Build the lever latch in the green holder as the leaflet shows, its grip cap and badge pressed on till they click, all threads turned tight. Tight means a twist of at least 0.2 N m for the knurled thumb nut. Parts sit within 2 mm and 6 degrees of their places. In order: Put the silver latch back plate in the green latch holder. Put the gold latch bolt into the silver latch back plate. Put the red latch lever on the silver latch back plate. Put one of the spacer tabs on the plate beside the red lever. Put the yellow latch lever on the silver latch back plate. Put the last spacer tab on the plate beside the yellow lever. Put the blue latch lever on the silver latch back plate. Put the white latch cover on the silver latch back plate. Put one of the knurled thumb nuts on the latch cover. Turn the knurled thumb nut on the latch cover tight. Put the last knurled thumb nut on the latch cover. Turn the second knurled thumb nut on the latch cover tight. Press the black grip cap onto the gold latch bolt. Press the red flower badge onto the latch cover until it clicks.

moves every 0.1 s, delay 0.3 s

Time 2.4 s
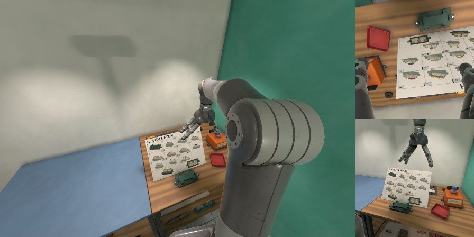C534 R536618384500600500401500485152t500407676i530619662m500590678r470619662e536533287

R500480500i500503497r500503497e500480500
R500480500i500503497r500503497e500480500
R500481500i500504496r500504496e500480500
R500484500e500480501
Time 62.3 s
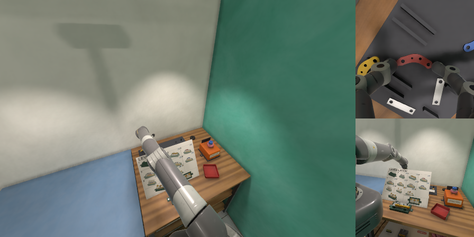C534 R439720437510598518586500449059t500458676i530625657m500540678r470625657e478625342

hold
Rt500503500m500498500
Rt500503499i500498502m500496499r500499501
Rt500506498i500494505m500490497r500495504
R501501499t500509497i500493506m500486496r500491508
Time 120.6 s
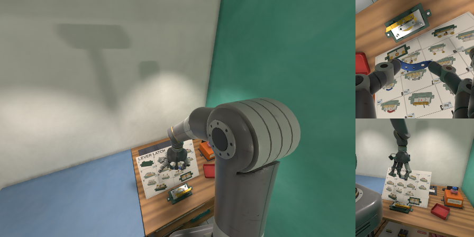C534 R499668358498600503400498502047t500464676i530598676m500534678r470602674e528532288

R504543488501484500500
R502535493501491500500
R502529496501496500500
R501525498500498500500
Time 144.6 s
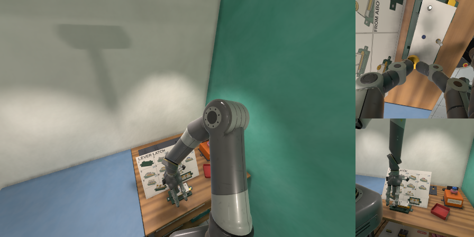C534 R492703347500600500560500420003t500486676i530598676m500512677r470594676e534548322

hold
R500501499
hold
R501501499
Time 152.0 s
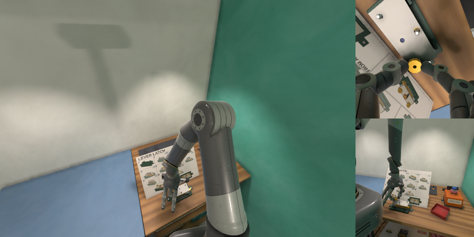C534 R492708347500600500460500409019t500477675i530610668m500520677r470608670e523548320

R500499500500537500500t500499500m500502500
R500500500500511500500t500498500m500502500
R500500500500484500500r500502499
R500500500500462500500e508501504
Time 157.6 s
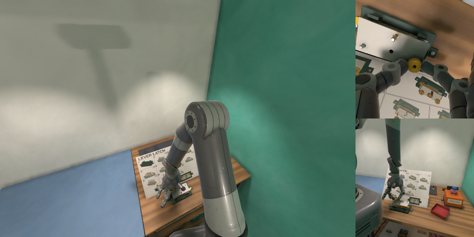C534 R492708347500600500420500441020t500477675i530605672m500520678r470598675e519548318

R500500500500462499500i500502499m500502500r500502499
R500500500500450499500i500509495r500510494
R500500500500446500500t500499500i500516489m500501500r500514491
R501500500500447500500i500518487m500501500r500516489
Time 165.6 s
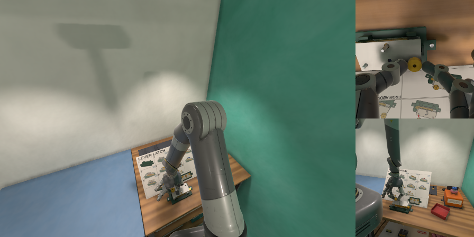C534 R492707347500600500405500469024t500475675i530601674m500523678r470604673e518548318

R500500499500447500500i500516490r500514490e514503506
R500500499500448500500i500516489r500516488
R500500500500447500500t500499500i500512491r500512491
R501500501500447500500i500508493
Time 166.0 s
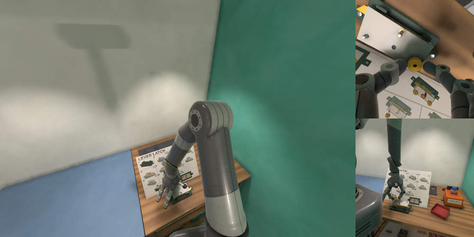C534 R492707347500600500448500415028t500474675i530605672m500524678r470606671e524549321

R500500500500448500500t500504500m500495500r500505496
R500500500500447500500i500503497
R500500500500462500500
R500500500500489500500t500501500m500498499
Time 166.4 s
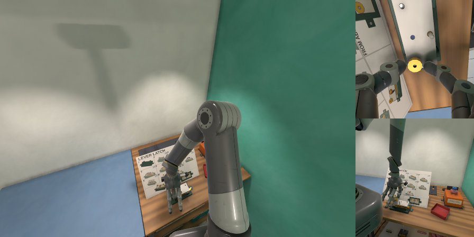C534 R492707347500600500527500404029t500473675i530622660m500525678r470623659e531550324

R500500500500517500500t500503499i500497503m500493498r500498502
R500500500500539500500t500507498i500493506m500488496r500494505
R500500500500550500500t500508497m500486495r500490508
R499500500500553500500t500509497i500492506
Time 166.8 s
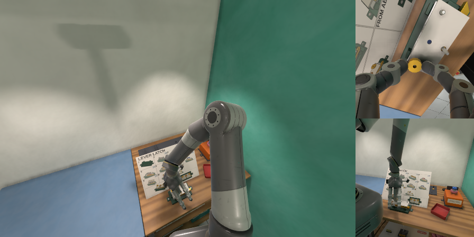C534 R492707347500600500572500431023t500476675i530625657m500522678r470625657e536552326

R499500500500553500500i500492506r500492506e480494491
R500500500500553500500t500508498i500492506r500492505
R500500500500553500500i500492505r500492505
R500500501500553500500i500492505r500492505
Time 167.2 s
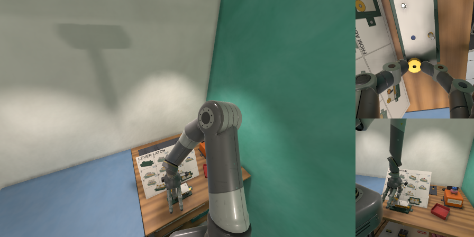C534 R492707347500600500511500401019t500478675i530618663m500520677r470616664e530550323

R500500501500553500500t500504499i500498501m500494498r500499501
R499500500500553500500t500499500i500505497m500499500r500504497
R500500500500538500500t500498500m500501500
R500500501500511500500t500497500m500503500
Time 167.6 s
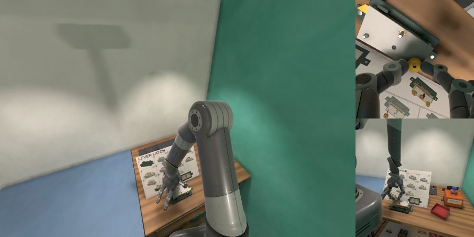C534 R492707347500600500434500425019t500478675i530608670m500520677r470608670e522548320

R500500500500483500500r500502499
R500500500500461500500
R501500500500450500500t500499500i500504497m500502500r500505497
R501500500500447500500t500498500i500507494r500507495
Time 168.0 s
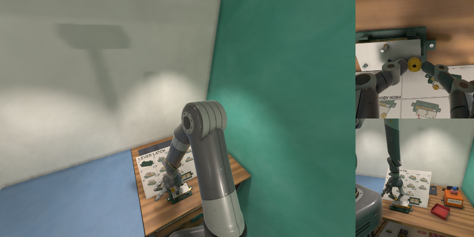C534 R492707347500600500405500469023t500476675i530612667m500522678r470611667e518547318

R500500499500447500500i500508494r500508494
R500500499500447500500i500506495m500501500r500506495
R500500500500447500500i500505496r500505496
R500500501500448500500i500503497r500504497
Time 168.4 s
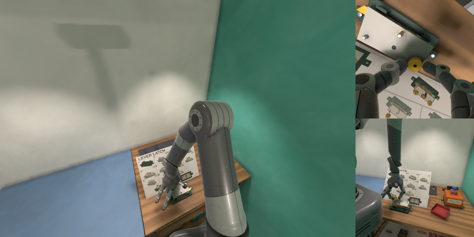C534 R492707347500600500448500415027t500474676i530615665m500524678r470615665e525549321

R500500500500448500500t500504500i500504497m500496500r500504497e513505507
R500500500500447500500
R500500500500462500500t500504500
R500500500500489500500t500501500i500499501
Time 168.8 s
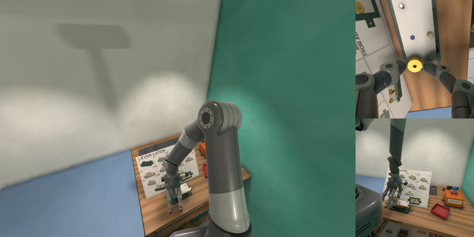C534 R492707347500600500527500404029t500473676i530622659m500525678r470623659e532551324

R500500500500517500500t500504499i500497503m500492498r500497502
R500500500500539500500t500507497i500493506m500487495r500493506
R500500500500550500500t500508497i500491507m500486495r500493506
R499500500500553500500t500509497i500492507m500486495r500492506
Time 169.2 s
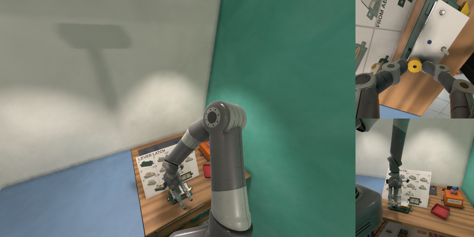C534 R492708347500600500572500431024t500476676i530625657m500523678r470625657e536552326

R499500500500553500500i500492506m500487496r500492506
R500500500500553500500i500492506r500492506
R500500500500553500500i500492505r500492505
R500500500500553500500i500492505r500492505
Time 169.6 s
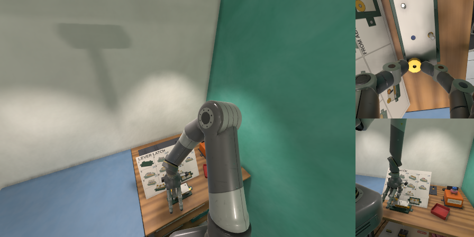C534 R492708347500600500510500401019t500478675i530616664m500520677r470617663e530550324

R500500501500553500500t500504499i500499501m500493498r500498501
R500500501500553500500t500500499i500505497m500499500r500505497
R500500500500538500500t500498500m500501500
R500500500500511500500t500497500m500503500
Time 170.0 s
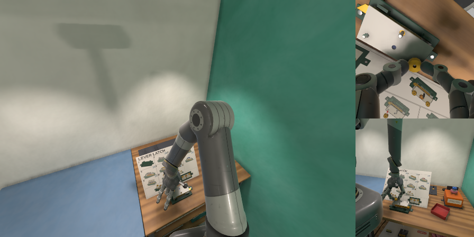C534 R492708347500600500434500425019t500478675i530607670m500520677r470607670e523548320

R500500500500483499500
R500500500500461499500e507501503
R500500500500450500500t500499500i500504497m500502500r500505497
R501500500500447500500t500499500i500507495r500507495
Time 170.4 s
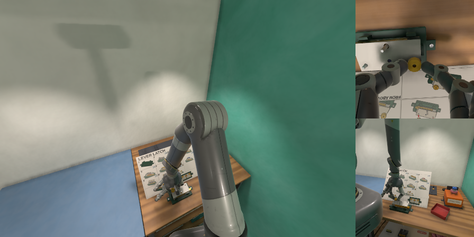C534 R492708347500600500405500469022t500476675i530611668m500522678r470611668e519548318

R501500500500447500500r500506495
R500500500500447500500t500498500i500507494m500501500r500506495
R499500500500447500500t500498501i500505496r500506495
R500500500500447500500m500501500
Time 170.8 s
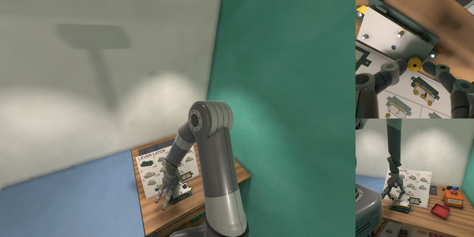C534 R492707347500600500457500410027t500474675i530617664m500524678r470617664e526549321

R500500500500447500500t500503500i500506495m500496500r500504496
R500500500500448500500t500504500r500502498
R500500500500460500500t500505500
R500500500500482500500t500502500m500497499r500502498
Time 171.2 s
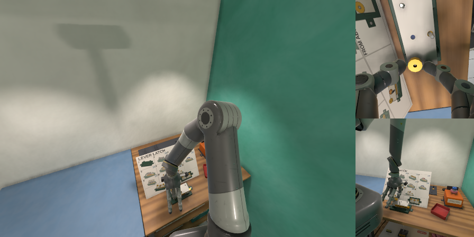C534 R492707347500600500538500407029t500472676i530622660m500525678r470623658e534551325

Rt500504498i500498502m500492497r500499500
Rt500507497i500494505m500487495r500495504
Ri500490508m500487495r500493506
R500500500500503500500t500508498i500491507m500486496r500494505
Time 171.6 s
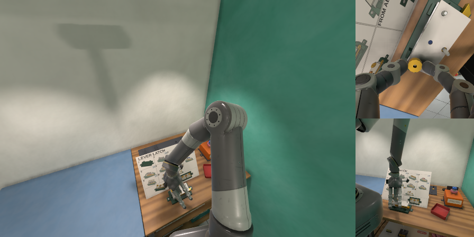C534 R492707347500600500576500435023t500476676i530624658m500523678r470622659e537553326

R500500500500507500500i500492506r500495503
R500500500500520500500i500492505m500487496r500495503
R500500500500538500500i500492505e487495494
R500500500500550500500i500493505r500501499
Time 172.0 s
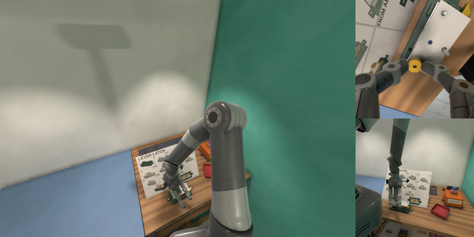C534 R492707347500600500574500433020t500477675i530615665m500521677r470614666e537553326

R500500500500553500500i500492504
R500500500500553500500i500495503
R500500500500553500500t500507498i500499500m500488496
R499500500500553500500i500498501
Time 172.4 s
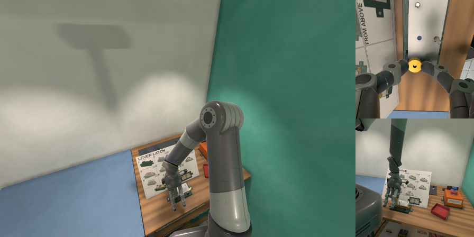C534 R492707347500600500531500405020t500477675i530607671m500521678r470603673e532551324

R499500500500553500500
R500500500500553500500t500503499i500498501m500494498r500503498e482496492
R500500500500553500500t500501500i500501499m500500501r500501500
R500500501500538500500t500499500i500502499m500502500
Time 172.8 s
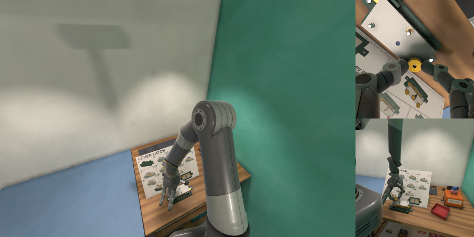C534 R492707347500600500451500413020t500477675i530602673m500521678r470602674e525549321

R500500500500511500500t500497500m500503500
R500500500500483500500
R500500500500461500500i500501499
R501500500500450500500i500505497m500501500r500505497
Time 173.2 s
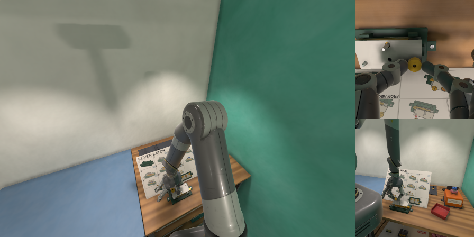C534 R492707347500600500405500469023t500476676i530601674m500522678r470602674e518548318

R501500500500447500500t500499500i500513491m500501500r500513491
R500500500500447500500t500499500i500516489m500501500r500515489
R500501500500447500500i500515489r500510493
R500500500500447500500t500499500i500511492
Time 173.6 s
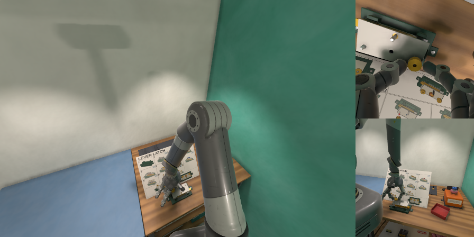C534 R492707347500600500439500421027t500474676i530605672m500524678r470605672e525549321

R500500500500447500500i500507495r500505496
R500500500500447500500t500501500i500504497m500499500r500509492e514505507
R500500500500448500500t500504499i500499500m500494498r500506495
R500500500500463500500t500503500i500501499m500497500r500506495
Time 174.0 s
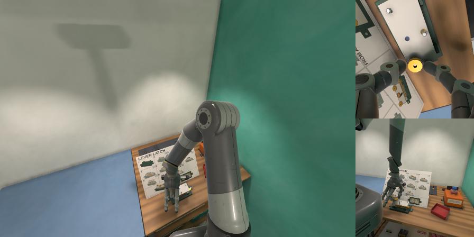C534 R492707347500600500507500400029t500473676i530621660m500525678r470616664e531550323

R500500500500489500500i500501499m500497499r500502498
R499500500500516500500t500505499i500497503m500493498r500498502
R499500500500539500500t500508498i500493506m500488496r500493506
R500500500500550500500t500507497i500493506m500488496r500491507
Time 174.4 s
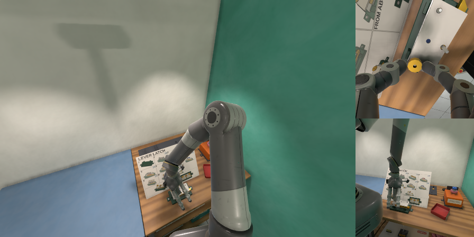C534 R492708347500600500572500431024t500475675i530623658m500522677r470624658e536553326

R500500500500553500500t500508497i500492506m500487496r500490507
R500500500500553500500i500492506m500487496r500492506
R500499500500553500500i500492506r500492505
R500499500500553500500i500492505r500492505
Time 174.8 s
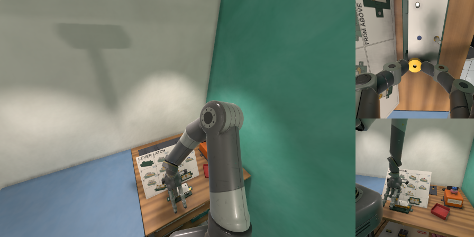C534 R492708347500600500531500405019t500478675i530619662m500520677r470618663e532551325

R500500500500553500500i500492505r500493504
R500500501500553500500t500504499i500498501m500494498r500500501
R500500501500552500500t500501500i500505497m500501500r500505497
R500500500500538500500t500498500m500501500
